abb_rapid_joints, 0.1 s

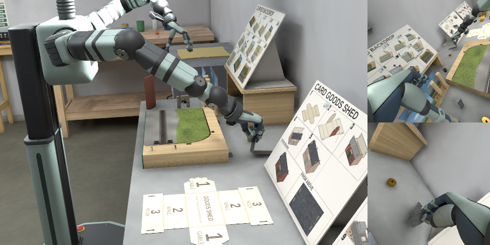R joints 104 39 21 59 -7 -12 -51, 671 -390 64, 17 4 -98, 96 20 18, 0, tips 13 35 105, 20 45 106, 5 45 106, -9 32 50. L joints 120 58 82 119 58 -10 -39, 462 140 267, -13 -28 -95, -91 42 0, 81, tips 13 10 103, 18 -89 104, 3 -89 105, -11 -90 102. Torso joints 783. Base. Camera 413 -1608 590, 3 94 -35, 100 -5 -5
T_ROB_R: MoveAbsJ [104.1,39.4,21.4,59.3,-7.3,-12.2,-50.8], vmax, fine, tool0;
T_ROB_R: g_MoveTo 0.0;
T_ROB_R: Set_thumb [12.6,34.7,104.8];
T_ROB_R: Set_index [20.1,45.2,105.8];
T_ROB_R: Set_middle [5.4,44.8,105.6];
T_ROB_R: Set_ring [-8.5,31.9,49.7];
T_ROB_L: MoveAbsJ [120.1,58.3,82.3,119.4,58.0,-9.5,-38.7], vmax, fine, tool0;
T_ROB_L: g_MoveTo 80.6;
T_ROB_L: Set_thumb [12.6,10.3,103.3];
T_ROB_L: Set_index [17.7,-89.0,104.3];
T_ROB_L: Set_middle [3.3,-89.5,105.3];
T_ROB_L: Set_ring [-10.6,-90.1,102.1];
Set_torso [782.9];
Set_base [0.0,0.0,0.0];

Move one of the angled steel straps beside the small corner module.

T_ROB_R: MoveAbsJ [100.4,39.9,21.9,51.7,-12.6,-20.8,-53.4], vmax, fine, tool0;
T_ROB_R: Set_thumb [13.5,47.3,100.3];
T_ROB_R: Set_index [18.9,39.2,103.7];
T_ROB_R: Set_middle [4.7,38.0,101.9];
T_ROB_R: Set_ring [-8.5,32.6,50.4];
Set_base [-0.2,0.1,0.0];
